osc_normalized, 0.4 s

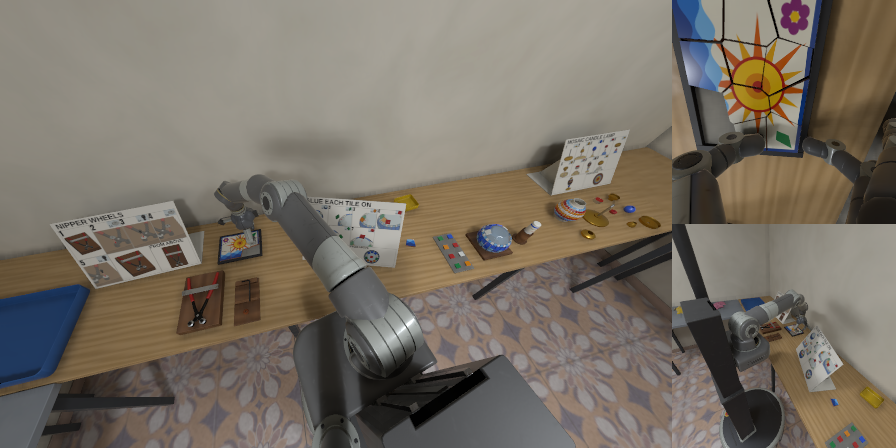R 746 227 24, 0 -5 -100, 99 -16 0, 44, tips 0 -35 157, 30 124 157, 0 33 160, -30 122 160. Base. Head -25 53. Camera 8 125 922, 55 -26 -79, -42 -91 0

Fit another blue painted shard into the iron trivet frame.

[-0.073, -0.030, 0.252, 0.000, 0.000, 0.000, 0.47, 0.000, 0.016, 0.000, 0.000, 0.010, -0.004, 0.000, -0.015, -0.001, 0.000, 0.004, 0.003, 0.000, 0.000, 0.000, 0.000, 0.000]
